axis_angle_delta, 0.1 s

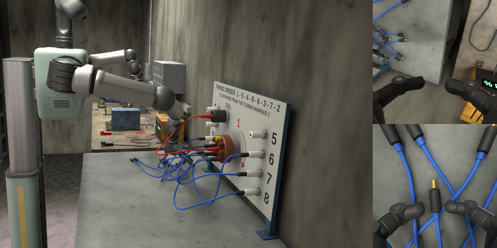R 548 81 14, 9 24 -97, 99 -8 7, 24, tips 0 -22 128, 23 103 129, 0 20 131, -23 103 129. L 441 428 256, 21 -34 -92, 0 94 -34, 24, tips 0 22 129, 23 -102 129, 0 -20 131, -23 -101 130. Base. Camera 178 -1388 602, 27 93 -23, 96 -27 6

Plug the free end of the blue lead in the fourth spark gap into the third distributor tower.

right position: 0.1 -0.1 -0.9; rotation: -0.10 -0.99 0.09 0.2; thumb: 0.0 0.0 0.0; index: 0.0 0.1 0.0; middle: 0.0 0.0 0.0; ring: 0.0 0.0 0.0
left position: 0.0 -0.1 0.0; rotation: 0.98 0.03 -0.21 0.1; gripper: 2.4; thumb: 0.0 0.0 0.0; index: 0.0 0.0 0.0; middle: 0.0 0.1 0.0; ring: 0.0 -0.2 -0.1
base: 0.0 0.0 0.0
